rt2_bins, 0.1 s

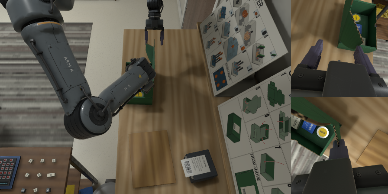R 339 -186 972, 19 18 -97, 68 -73 -1, 2. L 386 131 956, -1 -77 -64, -100 1 0, 74. Base. Camera 316 -733 1831, 2 51 -86, 100 -1 1

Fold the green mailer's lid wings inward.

0 128 128 128 128 128 128 254 126 125 128 128 128 128 55 128 128 128
